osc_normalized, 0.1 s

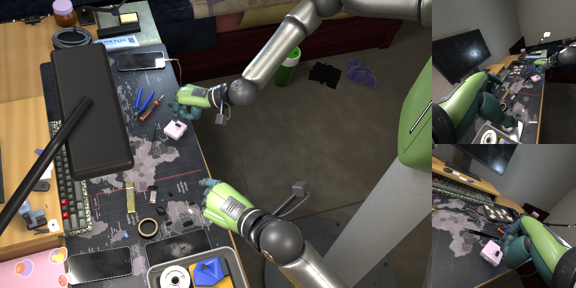R 662 -22 58, 37 15 -92, 93 -6 36, 0, tips 21 44 80, 18 46 124, 6 44 74, -10 40 66, -23 39 60. L 455 276 248, 20 -41 -89, -92 25 -31, 62, tips 15 6 124, 15 -99 125, 7 -44 74, -10 -40 66, -22 -39 60. Camera 396 734 1144, 10 -54 -83, -96 -28 7

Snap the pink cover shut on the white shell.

[-0.006, 0.000, 0.025, 0.000, 0.000, 0.000, 1.00, 0.000, 0.000, 0.000, 0.000, 0.000, 0.000, 0.000, 0.000, 0.000, 0.000, 0.000, 0.000, 0.000, 0.000, 0.000, 0.000, 0.000, 0.000, 0.000, 0.000, 0.000, -0.28, 0.000, 0.000, 0.000, 0.000, 0.000, 0.000, 0.000, 0.000, 0.000, 0.000, 0.000, 0.000, 0.000, 0.000, 0.000]
